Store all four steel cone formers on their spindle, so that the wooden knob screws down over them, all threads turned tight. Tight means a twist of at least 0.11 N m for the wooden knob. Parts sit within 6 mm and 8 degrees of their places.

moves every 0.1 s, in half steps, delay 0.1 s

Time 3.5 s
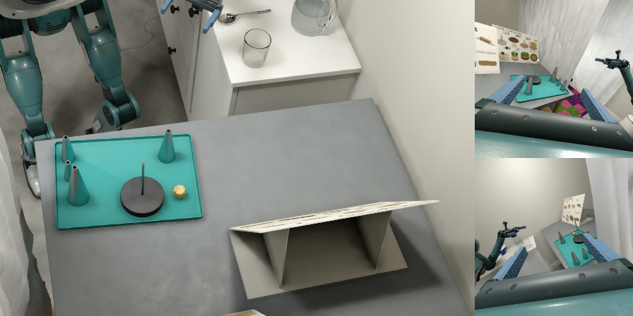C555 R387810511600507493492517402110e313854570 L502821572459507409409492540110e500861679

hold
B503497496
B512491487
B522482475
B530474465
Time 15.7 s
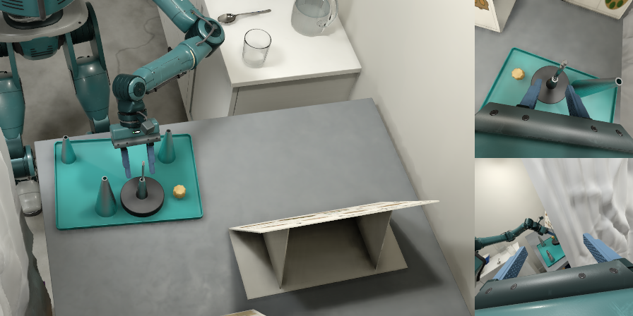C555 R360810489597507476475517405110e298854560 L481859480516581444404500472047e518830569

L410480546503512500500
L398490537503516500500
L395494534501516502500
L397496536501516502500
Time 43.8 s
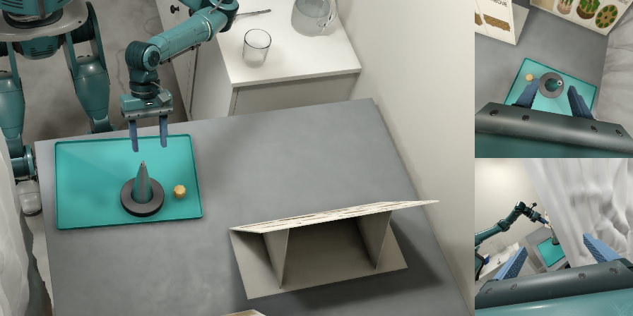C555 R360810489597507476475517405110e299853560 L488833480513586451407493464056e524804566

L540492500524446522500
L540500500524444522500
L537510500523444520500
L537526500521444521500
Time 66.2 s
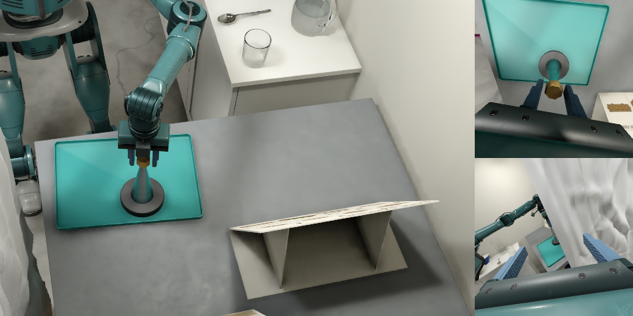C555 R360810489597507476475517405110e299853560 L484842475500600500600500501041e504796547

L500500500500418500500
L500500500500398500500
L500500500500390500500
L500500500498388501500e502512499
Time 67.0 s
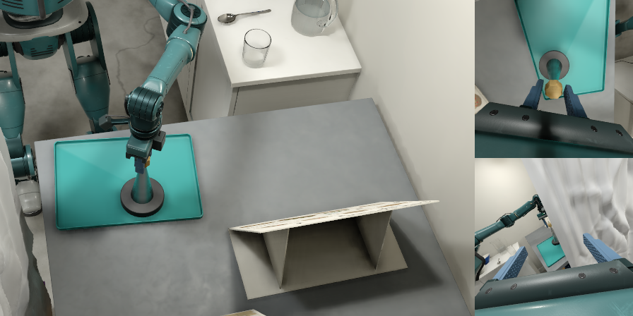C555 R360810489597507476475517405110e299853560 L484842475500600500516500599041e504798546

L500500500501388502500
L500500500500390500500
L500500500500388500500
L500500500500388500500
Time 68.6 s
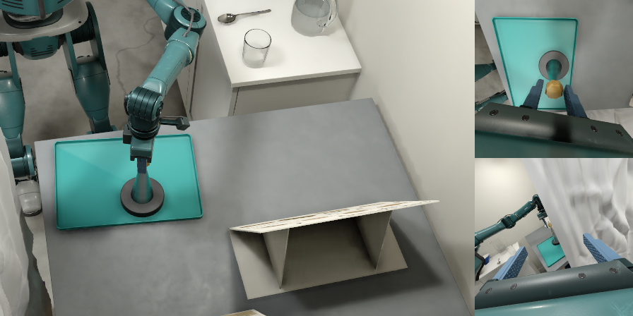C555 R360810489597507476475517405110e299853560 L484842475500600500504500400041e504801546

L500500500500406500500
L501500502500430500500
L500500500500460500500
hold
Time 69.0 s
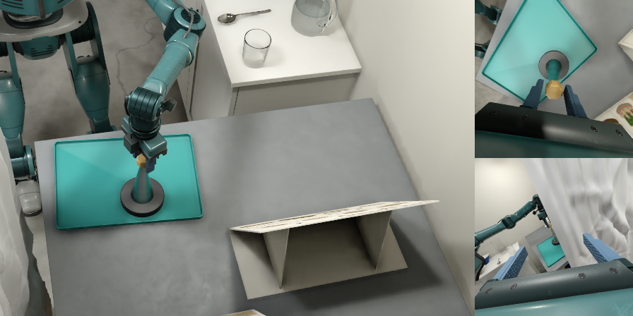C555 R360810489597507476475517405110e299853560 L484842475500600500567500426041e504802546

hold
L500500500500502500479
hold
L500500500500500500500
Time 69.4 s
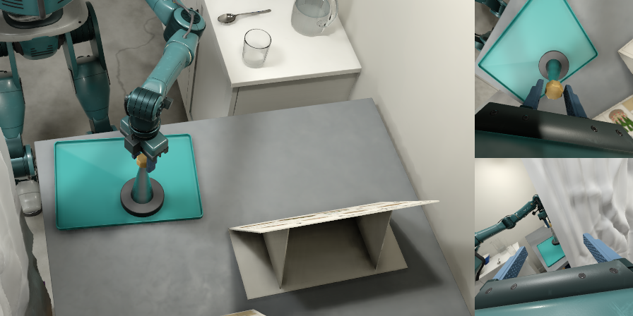C555 R360810489597507476475517405110e299853560 L484842475500600500571500430037e504802546

hold
L500500500500504500500
L500500500500526500500
L500500500500554500500
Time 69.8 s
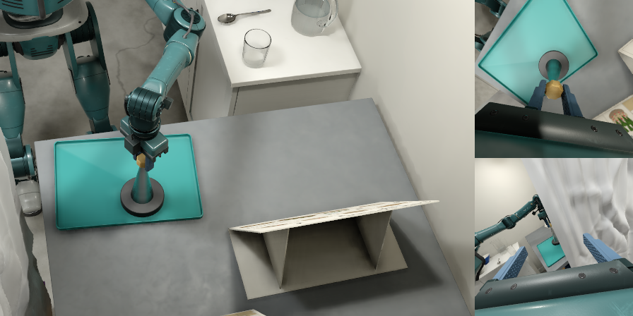C555 R360810489597507476475517405110e299853560 L484842475500600500570500429031e504802546

L500500500500584500500
L500500500500602500500
L500500500500610500500
L500500500500612500500
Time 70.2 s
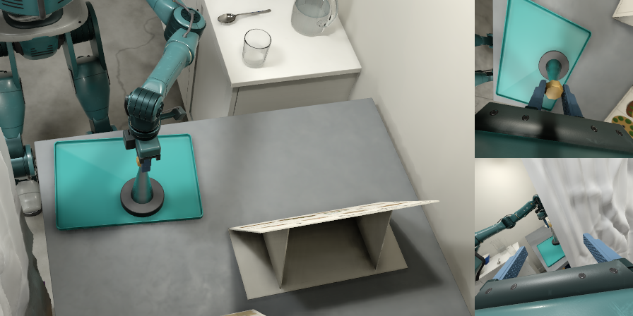C555 R360810489597507476475517405110e299853560 L484842475500600500521500402031e504801546

L501500502500612500500
L501500502499612498500
L501500502499612498500
L500500500500612500500
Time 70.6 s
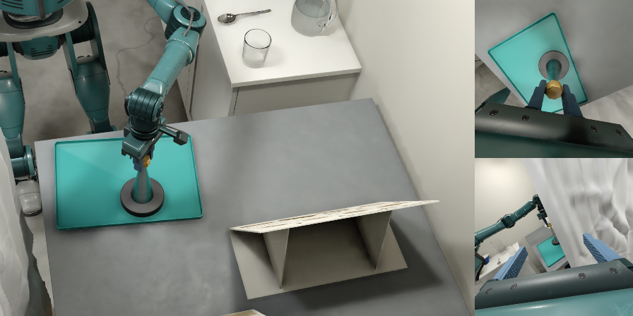C555 R360810489597507476475517405110e299853560 L484842475500600500442500418031e504800546

L500500503500614500500
L500500503500612500500
L501500502500614500500
L501500502500612500500
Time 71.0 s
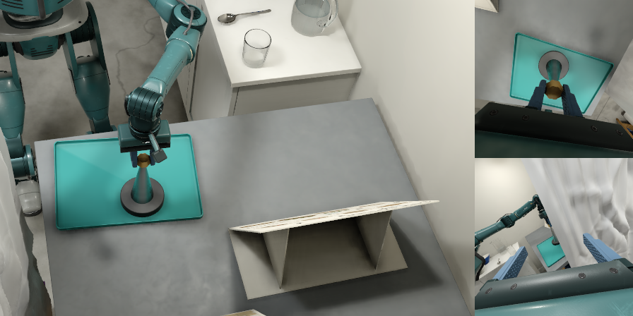C555 R360810489597507476475517405110e299853560 L484842475500600500401500488031e504799546

L501500502500612500500
L501500502499612498500
L501500502499612498500
L501500502499612498500
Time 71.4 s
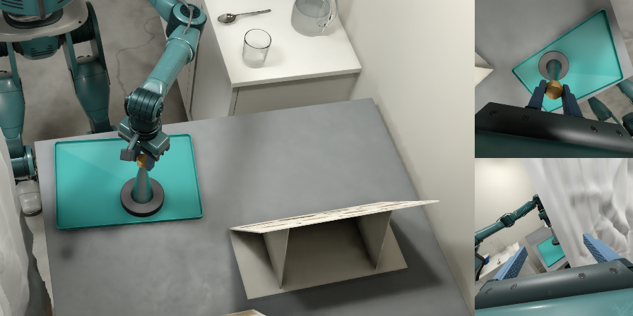C555 R360810489597507476475517405110e299853560 L484842475500600500424500565031e504798546

L501500502499612498500
L501500502499612498500
L501500502499614498500
L501500502500612500500
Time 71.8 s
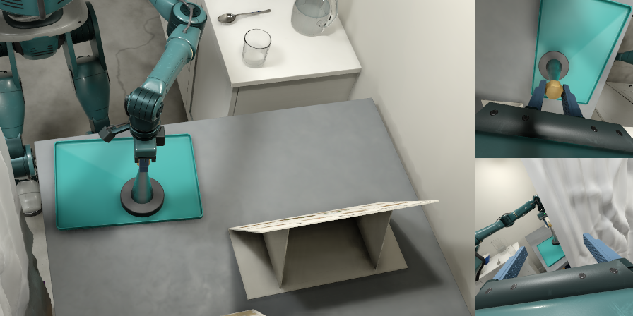C555 R360810489597507476475517405110e299853560 L484842475500600500487500599031e505797547

L501500502500612500500
L501500502499612498500
L500498500499612498500
L500498500500610500500
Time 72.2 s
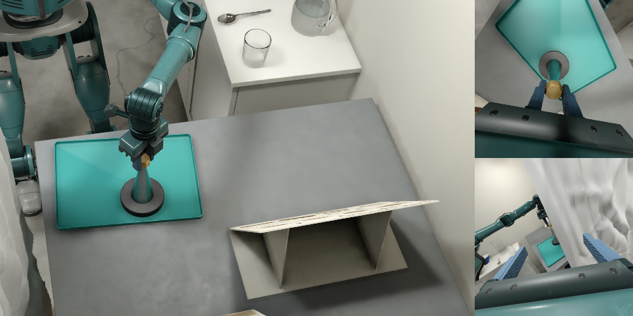C555 R360810489597507476475517405110e299853560 L484842475500600500573500569031e505797547

L500498500500592500500
L500498500500570500500
L500498500500540500500
hold
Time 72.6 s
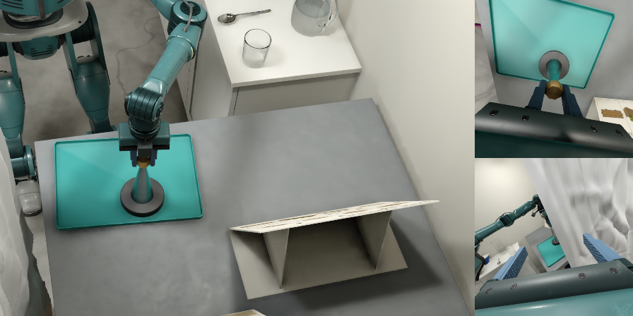C555 R360810489597507476475517405110e299853560 L484842475500600500600500507031e505796547

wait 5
L500496500
hold
hold
L500496500500500500510
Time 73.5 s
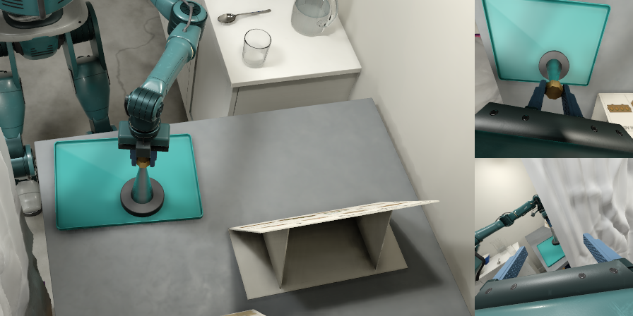C555 R360810489597507476475517405110e299853560 L484842475500600500600500501031e505796547

hold
hold
hold
L500502500500486500500
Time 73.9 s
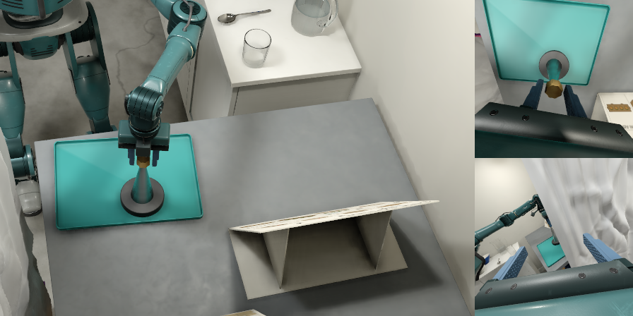C555 R360810489597507476475517405110e299853560 L484842475500600500600500501041e505796547

L500502500500460500500
L500502500500432500500
L500500500500406500500
L500500500500392500500
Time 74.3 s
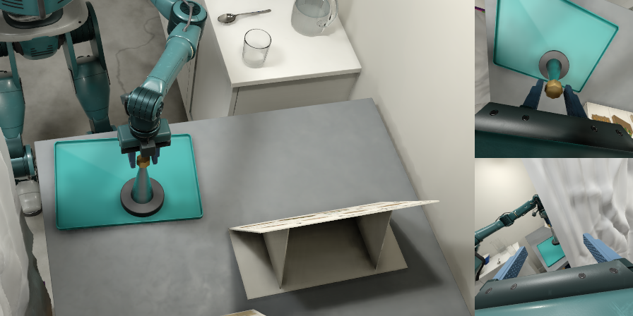C555 R360810489597507476475517405110e299853560 L484842475500600500593500537041e505796547

L500500500500388500500e499510498
L500500500500390500500
L498502501501388502500
L500500500500388500500
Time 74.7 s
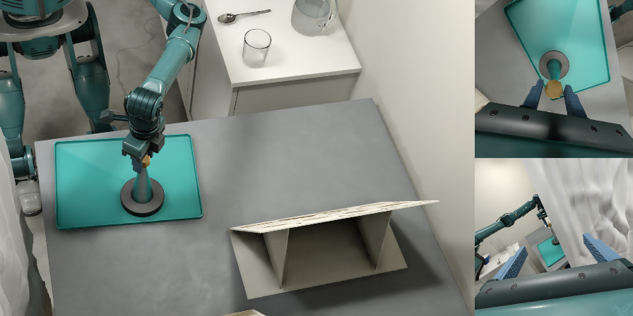C555 R360810489597507476475517405110e299853560 L484842475500600500536500593041e504798546

L500500500500386500500
L500500500498386501500
L500500500498388501500
L500500500500388500500
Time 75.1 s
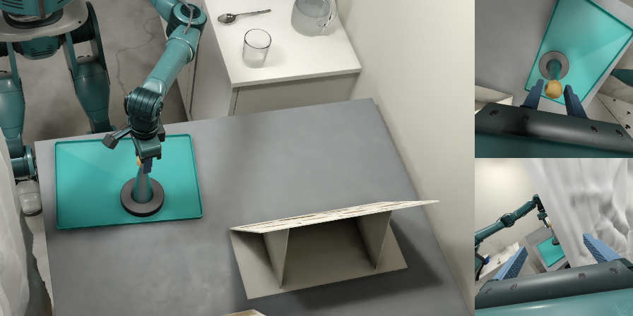C555 R360810489597507476475517405110e299853560 L484842475500600500454500589041e504798546

L500500500501388502500
L500500500500388500500
L500500500500388500500
L500500500500390500500
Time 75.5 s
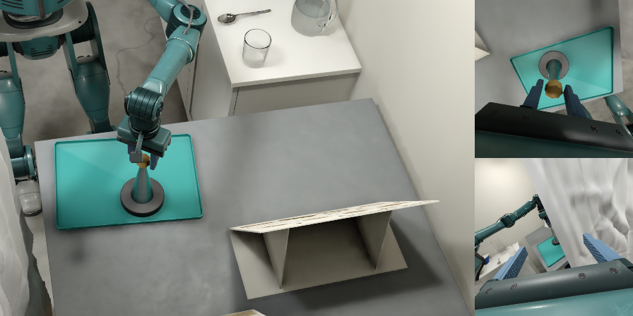C555 R360810489597507476475517405110e299853560 L484842475500600500403500526041e504799546

L500500500500386500500
L500500500500388500500
L500500500500388500500
L500500500500388500500
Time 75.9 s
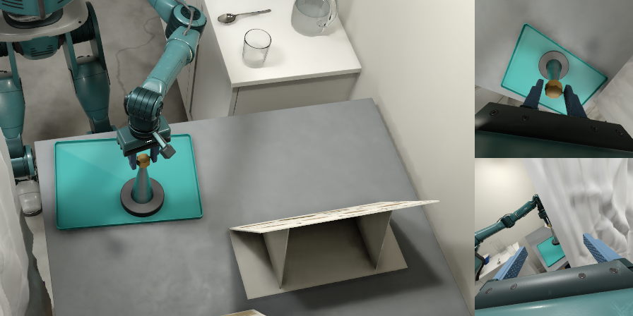C555 R360810489597507476475517405110e299853560 L484842475500600500416500446041e504799546

L500500500501386502500
L500500500501388502500
L500500500500388500500
L500500500500390500500
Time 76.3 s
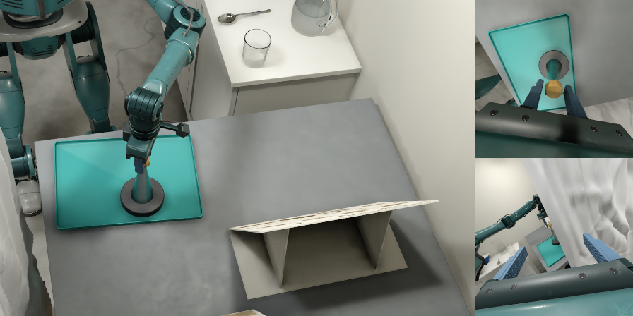C555 R360810489597507476475517405110e299853560 L484842475500600500485500401041e504800546

L501500502500388500500e497512497
L501500502500398500500
L500502500500418500500
L500500500500446500500
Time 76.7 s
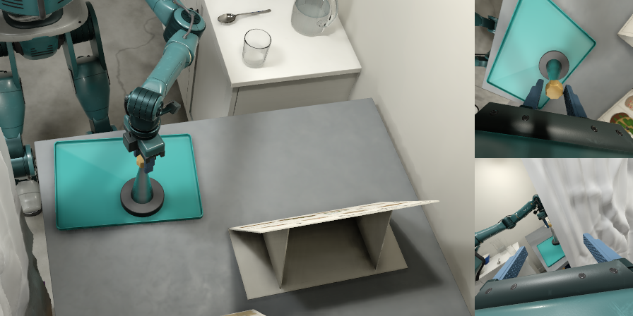C555 R360810489597507476475517405110e299853560 L484842475500600500558500419041e504802546

L500500500500474500500
hold
hold
L500500500500502500479
hold
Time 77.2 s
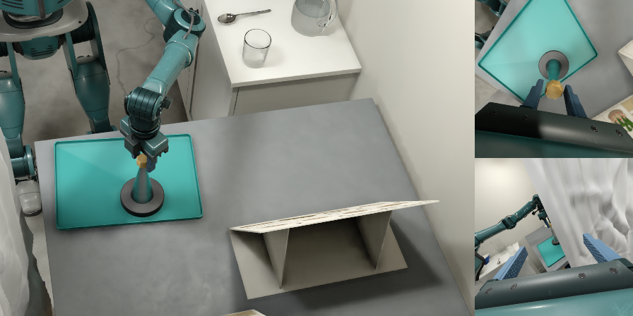C555 R360810489597507476475517405110e299853560 L484842475500600500572500430041e503803546

hold
hold
hold
hold
L500500500500514500500
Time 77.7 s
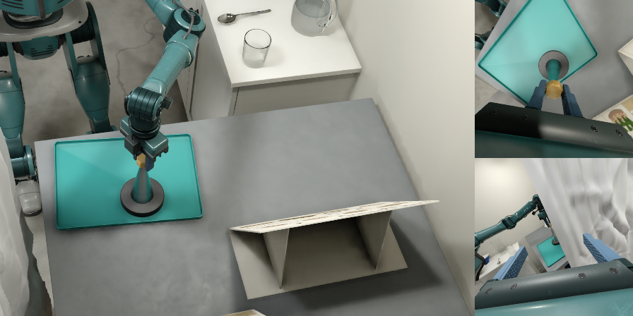C555 R360810489597507476475517405110e299853560 L484842475500600500571500430031e503803546

L500500500500536500500
L500500500500564500500
L500500500500588500500
L500500500500600500500
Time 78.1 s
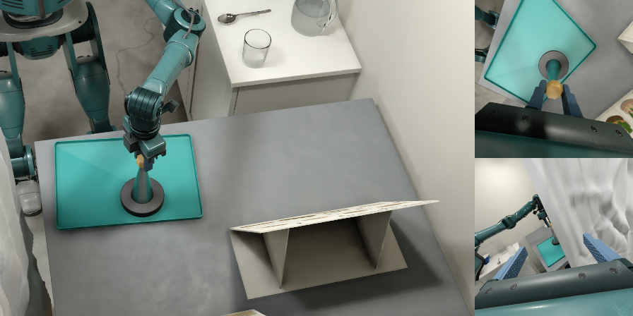C555 R360810489597507476475517405110e299853560 L484842475500600500551500414031e504802546

L498500501500604500500
L498500501500604500500
L498500501500604500500
L498500501500604500500
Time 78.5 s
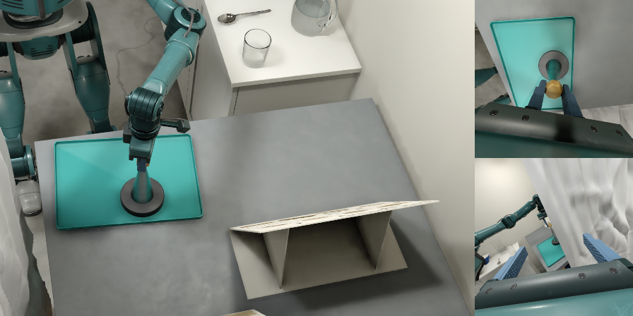C555 R360810489597507476475517405110e299853560 L484842475500600500478500402031e504801546

L498500501499604498500
L498500501499606498500
L498500501500606500500
L498500501500604500500
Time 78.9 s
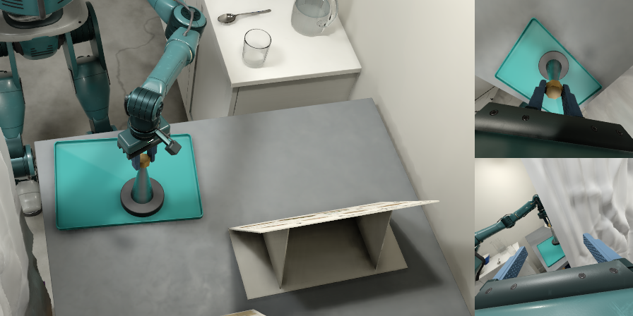C555 R360810489597507476475517405110e299853560 L484842475500600500416500446031e504800546

L498500501500604500500
L498500501500604500500
L498500501500606500500
L501500502499606498500
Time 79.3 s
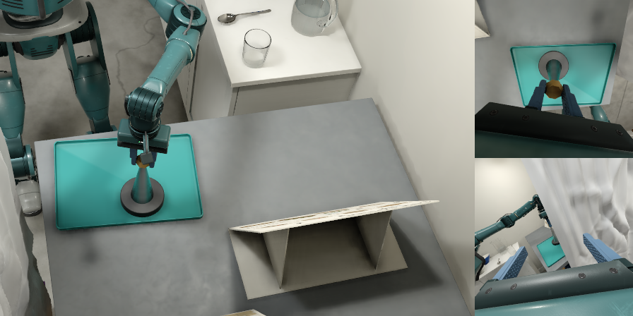C555 R360810489597507476475517405110e299853560 L484842475500600500402500520031e504799546

L501500502499604498500
L501500502499604498500
L500500500500604497500
L500500500500606497500
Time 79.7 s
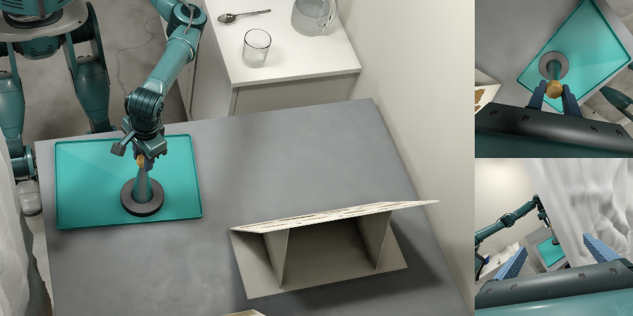C555 R360810489597507476475517405110e299853560 L484842475499600500444500583031e505798547

L500500500499604498500
L500500500500604500500
L500500500500604500500
L500500500500606500500
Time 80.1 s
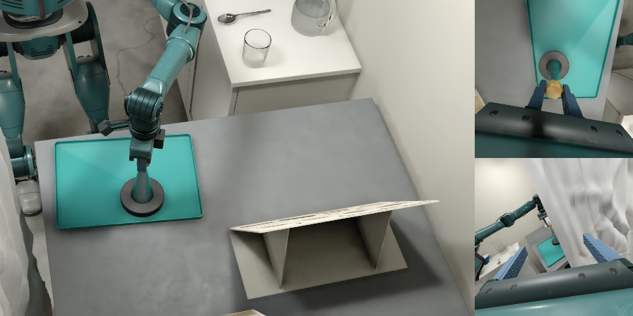C555 R360810489597507476475517405110e299853560 L484842475500600500519500598031e504797546

L500500500499604498500
L500500500499604498500
L500500500500604500500
L500500500500594500500
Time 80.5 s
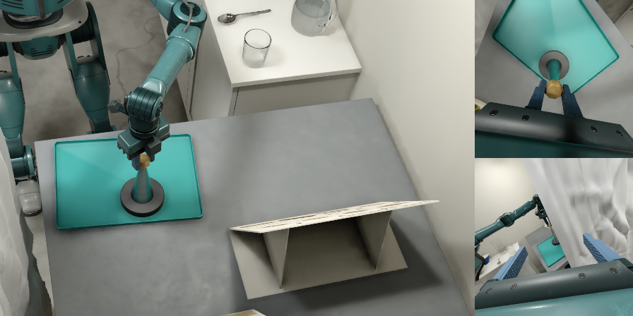C555 R360810489597507476475517405110e299853560 L484842475500600500582500557031e505797547

L500500500500578500500
L500500500500552500500
L500500500500524500500
hold
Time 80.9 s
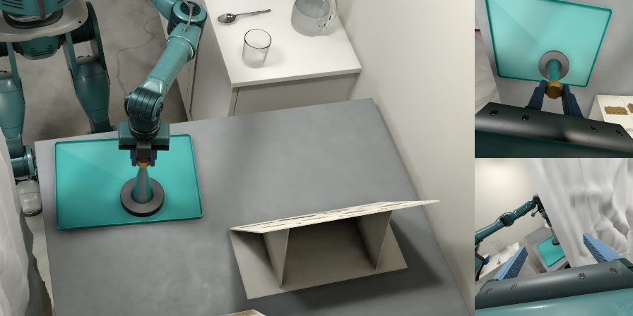C555 R360810489597507476475517405110e299853560 L484842475500600500600500503031e505797547

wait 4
L500502500
hold
hold
L500502500500500500510
hold
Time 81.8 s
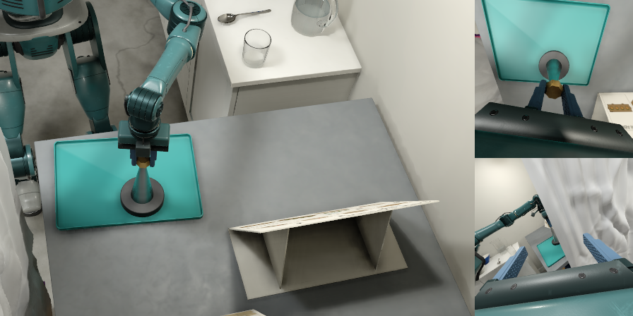C555 R360810489597507476475517405110e299853560 L484842475500600500600500500031e505796547

hold
hold
L500500500500486500500
L500500500500462500500
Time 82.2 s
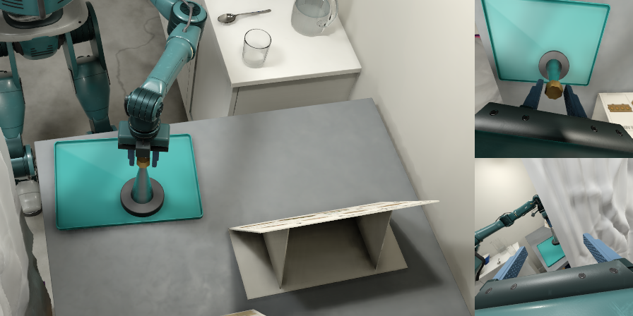C555 R360810489597507476475517405110e299853560 L484842475500600500600500501041e505797547

L500500500500436500500
L500500500500414500500
L500500500500400500500
L500500500500396500500
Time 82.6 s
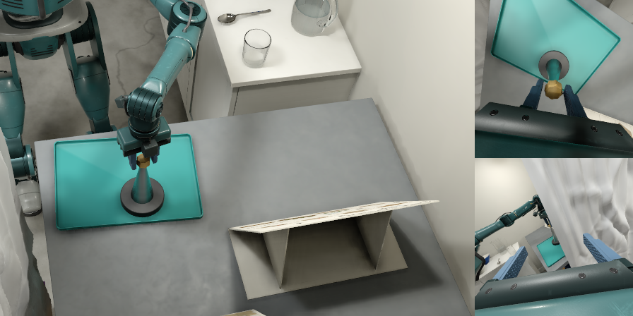C555 R360810489597507476475517405110e299853560 L484842475500600500586500551041e505797547

L500500500500396500500
L500500500500396500500
L500500500498396501500
L500500500498396501500
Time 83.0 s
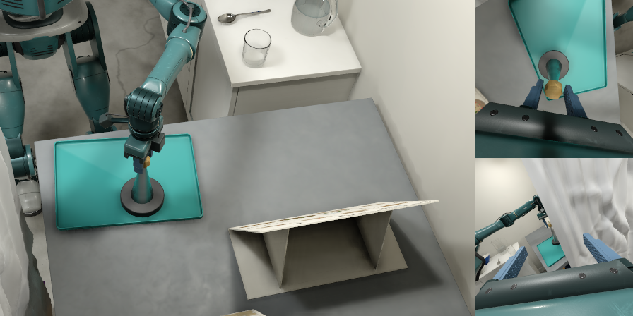C555 R360810489597507476475517405110e299853560 L484842475500600500525500597041e504797547

L500500500500396500500e499508498
L500500500501396502500
L500500500500396500500
L500498500500396500500
